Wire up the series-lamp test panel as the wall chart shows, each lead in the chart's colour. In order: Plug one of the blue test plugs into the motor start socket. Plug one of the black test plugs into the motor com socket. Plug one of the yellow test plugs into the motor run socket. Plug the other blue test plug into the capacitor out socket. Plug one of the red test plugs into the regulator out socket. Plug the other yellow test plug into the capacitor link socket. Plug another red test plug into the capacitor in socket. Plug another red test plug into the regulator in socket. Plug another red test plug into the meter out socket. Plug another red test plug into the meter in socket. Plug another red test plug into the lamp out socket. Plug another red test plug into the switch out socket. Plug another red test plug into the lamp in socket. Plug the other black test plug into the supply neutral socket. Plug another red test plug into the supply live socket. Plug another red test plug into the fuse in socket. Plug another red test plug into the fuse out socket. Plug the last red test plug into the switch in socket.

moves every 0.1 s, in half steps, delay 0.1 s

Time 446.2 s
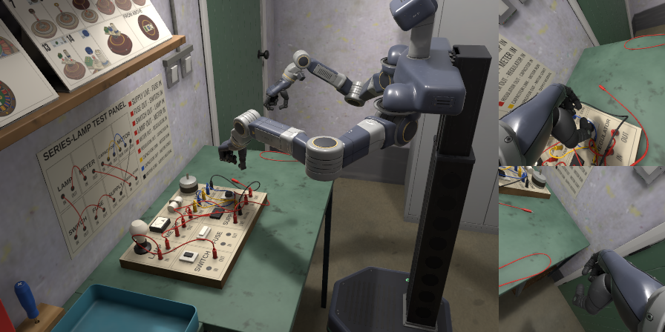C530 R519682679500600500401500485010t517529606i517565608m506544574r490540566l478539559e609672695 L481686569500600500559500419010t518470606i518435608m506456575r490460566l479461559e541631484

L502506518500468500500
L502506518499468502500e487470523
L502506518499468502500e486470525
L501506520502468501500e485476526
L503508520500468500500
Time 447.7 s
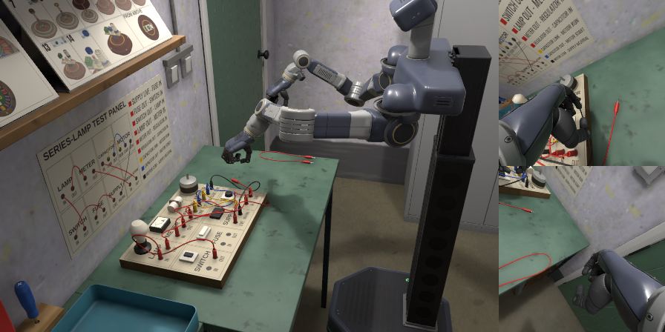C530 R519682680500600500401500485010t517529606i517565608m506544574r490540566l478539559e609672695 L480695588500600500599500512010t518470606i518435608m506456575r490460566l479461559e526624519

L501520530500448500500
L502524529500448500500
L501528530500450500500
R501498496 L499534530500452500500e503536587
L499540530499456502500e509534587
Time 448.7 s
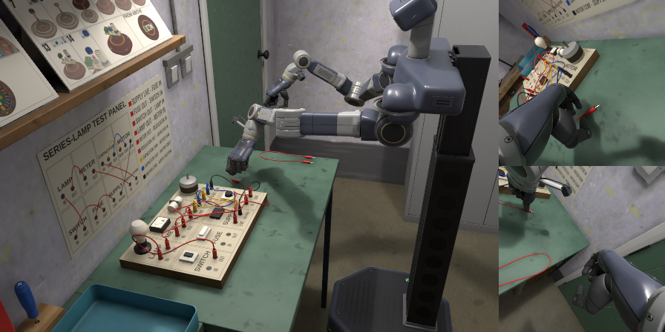C530 R519682680500600500401500485010t517529606i517565608m506544574r490540566l478539559e609672695 L479714602501600499567500574010t518470606i518435608m506456575r490460566l479461559e527641553

L503504499
hold
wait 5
L501498498
hold
L501498496
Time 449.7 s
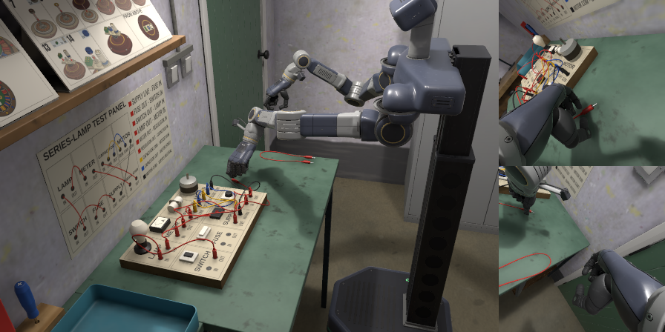C530 R519682680500600500401500485010t517529606i517565608m506544574r490540566l478539559e609672695 L479715603500600500568500574010t518470606i518435608m506456575r490460566l479461559e527641553

hold
L498506489500498500500
L494518478500496500500
L492526476
L497528486
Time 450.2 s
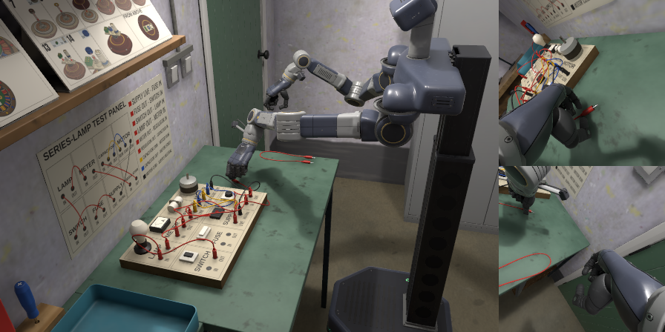C530 R519682680500600500401500485010t517529606i517565608m506544574r490540566l478539559e609672695 L478718600500600500566500575010t518470606i518435608m506456575r490460566l479461559e526643552

L500524494
L503516499
L503508499
hold
hold
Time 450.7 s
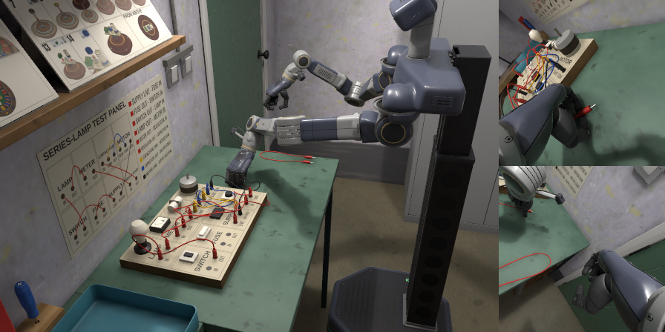C530 R520681679500600500401500485010t517529606i517565608m506544574r490540566l478539559e609672695 L478723599500600500566500575009t518470606i518435607m506456575r490460566l479461559e527646552

Lt500497501i500504501
Lt499496501
Li500504500
Lt500497500i501505500
hold
Lt500498500i500505501
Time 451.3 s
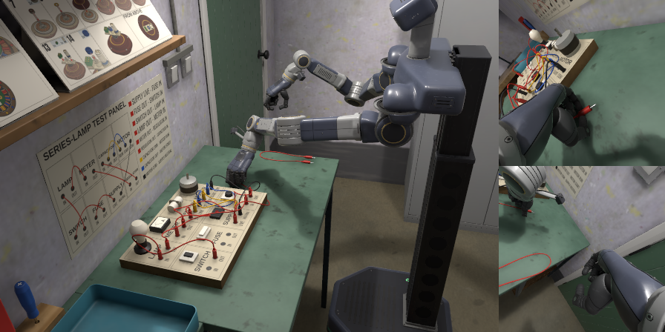C530 R520682680500600500401500485010t517529606i517565608m506544574r490540566l478539559e609672695 L478723599500600500566500575002t517466607i518441608m506456575r490460566l479461559e527646552

Lt500500499i500502499m500500499
Lt501494496i501507496m500500497r500500498l500499498
Lt502488492i503511492m500500497r500500497l501500497
Lt502487492i503512493m500500497r500500497l501499497
Lt502486493i501513494m500500497r500500497l501499498
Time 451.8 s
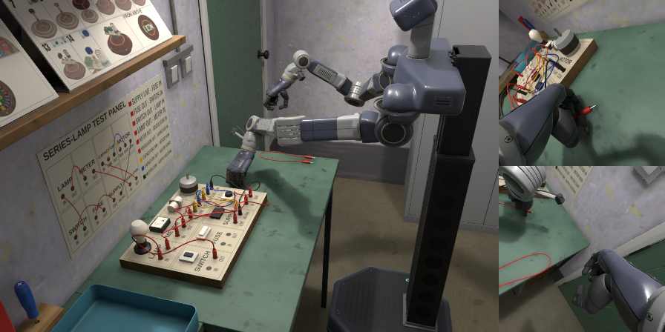C530 R519682680500600500401500485010t517529606i517565608m506544574r490540566l478539559e609672695 L478723599500600500566500575000t518464605i522444606m506456572r490460564l479461557e527646552

Lt502487494m500500497r500500497l500500498
L501498496m500500497r500500497l500500498
L500484494i503513493m500500497r500500497l500500498e498486499
L499460491e495472491
L494426493m500500497r500499497l500499498e494456489
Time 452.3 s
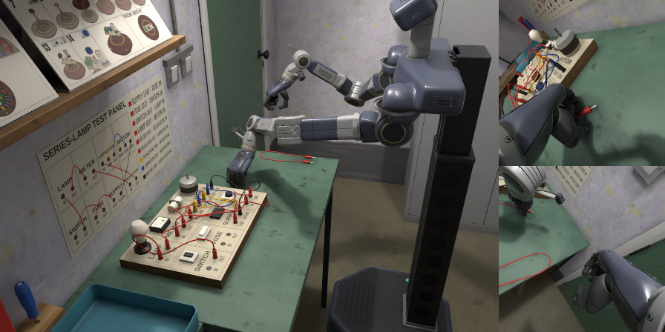C530 R519682680500600500401500485010t517529606i517565608m506544574r490540566l478539559e609672695 L478721599500600499566500575000t517464605i519444607m506456567r490460559l479460554e526642551

L487398499
L481382505499504497500i503513492m500500497
L477378508497508497500m500499498r499499499l500499499
L477378510495514496500e509442516
L473378509493518495500e513442522
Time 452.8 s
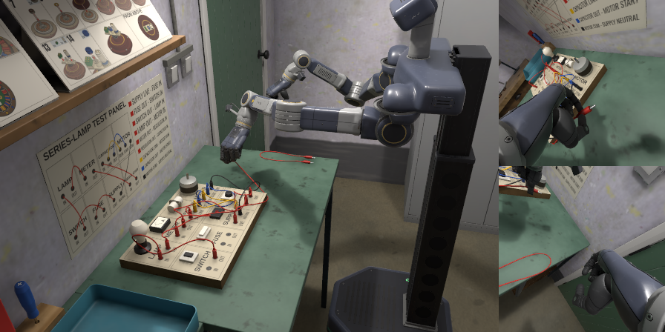C530 R520681679500600500401500485010t517529606i517565608m506544574r490540566l478539559e609672695 L473692600502600498569500572000t516464606i518443608m506455563r490459557l478459551e526628551

L472382506494520493500i503514490r500498499e515448523
L473388502492524493500e515454523
L477402493488528491500t502488494i502510495e514462518
L479412483486530492500e515466512
L485438477488526493500t500499503i499500503m500501512r500503510l501503509
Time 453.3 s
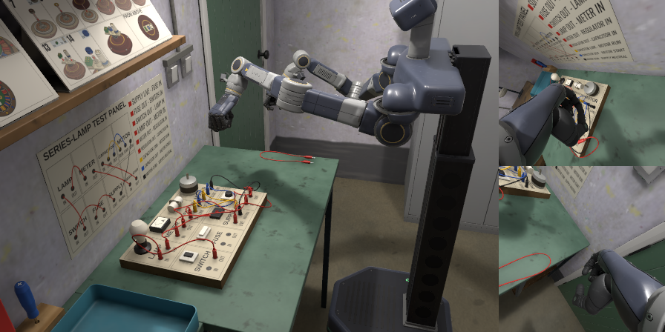C530 R519682680500600500401500485010t517529606i517565608m506544574r490540566l478539559e609672695 L466663600508599488584500555000t517459604i520449605m506455563r490457556l478458551e530615555

L495472485494514498500t501497502
Lt502496498i501504498m500500507r500501506l500501505
Lt502489493i502511493m500500498r500499499l500499498
L503500497500500500500t502488493i502512493m500500498r500500498l501500498
L503498497t501500506i499499507
